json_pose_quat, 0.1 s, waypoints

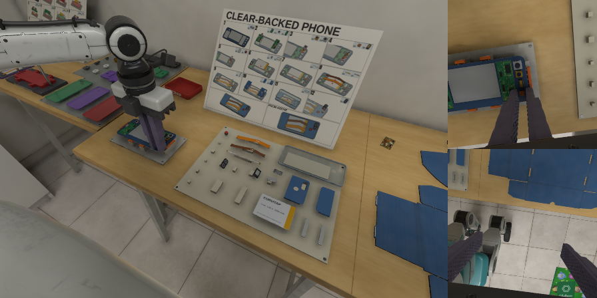R 279 -304 1199, 0 0 -100, 0 -100 0, 128. L 414 376 890, 0 0 -100, 0 -100 0, 13. Base. Head 28 46. Camera 141 38 1285, 61 33 -72, 47 -88 0
{"right": {"position": [0.279, -0.304, 1.199], "rotation": [0.000, 1.000, 0.000, 0.000], "gripper": 0.128}, "left": {"position": [0.414, 0.376, 0.890], "rotation": [0.001, -1.000, 0.002, -0.001], "gripper": 0.013}, "base": [0.000, 0.000, 0.000], "head": [0.489, 0.801]}

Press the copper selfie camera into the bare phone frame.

{"right": {"position": [0.279, -0.305, 1.200]}, "left": {"position": [0.413, 0.376, 0.896], "rotation": [0.003, -1.000, -0.002, 0.001]}, "head": [0.479, 0.796]}
